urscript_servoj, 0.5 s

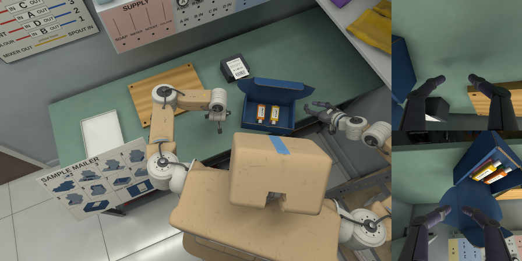R joints 82 53 -92 107 -29 -16 7, 531 -180 174, 60 52 -61, -60 79 8, 20, tips 0 -19 146, 0 18 146. L joints 76 27 -91 105 -84 -40 102, 433 206 48, 40 7 -91, -39 91 -11, 45, tips 0 31 146, 0 -30 147. Torso joints 473. Base. Camera -98 104 1173, 35 15 -93, 30 -95 -4
servoj([1.4270, 0.9197, -1.6042, 1.8660, -0.5041, -0.2716, 0.1196]) # right
rq_move(214) # right
set_thumb([0.000, -0.019, 0.146]) # right
set_index([0.000, 0.018, 0.146]) # right
servoj([1.3345, 0.4646, -1.5951, 1.8397, -1.4698, -0.6909, 1.7869]) # left
rq_move(164) # left
set_thumb([0.000, 0.031, 0.146]) # left
set_index([0.000, -0.030, 0.147]) # left
set_torso([0.473])
set_base([0.000, 0.000, 0.0000])

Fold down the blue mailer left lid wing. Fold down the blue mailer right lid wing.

servoj([1.3832, 0.9484, -1.6032, 1.8070, -0.4005, -0.1580, 0.0044]) # right
rq_move(194) # right
set_thumb([0.000, -0.024, 0.146]) # right
set_index([0.000, 0.023, 0.146]) # right
servoj([1.4198, 0.5428, -1.6313, 1.9336, -1.3748, -0.6219, 1.6306]) # left
rq_move(183) # left
set_thumb([0.000, 0.027, 0.146]) # left
set_index([0.000, -0.025, 0.147]) # left
set_base([0.000, 0.000, -0.0002])
